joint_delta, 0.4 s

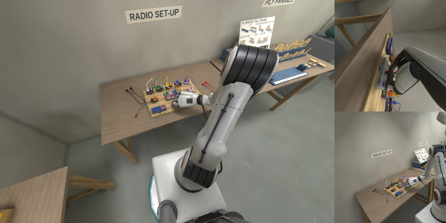R joints 39 25 127 -76 -80 -4, 562 -92 43, 77 11 -63, -1 99 16, 0, tips 24 52 154, 26 80 156, 9 64 88, -14 62 79, -31 60 72. Torso joints 508. Base. Camera 12 137 715, 57 -14 -81, -25 -97 0

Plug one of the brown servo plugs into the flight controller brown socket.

R502509497507493507501t504523488i504479488m500500500r500500499l501500500 B500500500
